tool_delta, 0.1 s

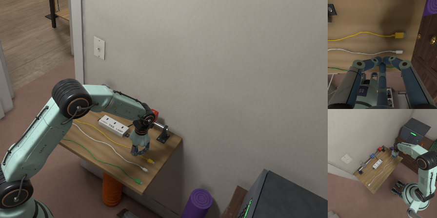R 49 1064 841, -1 100 0, 47 0 -88, 4, tips 0 -10 147, 9 5 146, -9 5 146. Base. Camera 1150, 11 67 73, 99 -16 0

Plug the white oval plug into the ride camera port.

R499500504500500500499i500500501m500500501 B500500500
